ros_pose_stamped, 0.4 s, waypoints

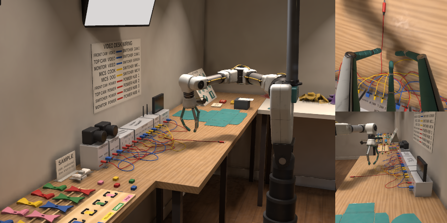R 537 -260 90, -6 -22 -97, 29 93 -23, 41, tips 0 -40 200, 18 10 199, -17 10 199. Base. Camera -151 1937 717, 35 -91 -22, -93 -36 0
pose: {position: {x: 0.5366, y: -0.2598, z: 0.0899}, orientation: {x: -0.149, y: -0.982, z: 0.114, w: 0.011}}
gripper: {position: 0.0410}
thumb: {thumb_x: 0.0000, thumb_y: -0.0404, thumb_z: 0.1995}
index: {index_x: 0.0176, index_y: 0.0102, index_z: 0.1993}
middle: {middle_x: -0.0172, middle_y: 0.0102, middle_z: 0.1990}
base: {forward: 0.0000, left: 0.0000, turn_left: 0.000}

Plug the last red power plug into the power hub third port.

pose: {position: {x: 0.4389, y: -0.3193, z: 0.0661}, orientation: {x: -0.540, y: -0.841, z: 0.028, w: 0.016}}
gripper: {position: 0.0415}
thumb: {thumb_x: 0.0000, thumb_y: -0.0405, thumb_z: 0.1987}
index: {index_x: 0.0177, index_y: 0.0102, index_z: 0.1993}
middle: {middle_x: -0.0180, middle_y: 0.0105, middle_z: 0.1988}
base: {forward: 0.0001, left: 0.0001, turn_left: 0.000}
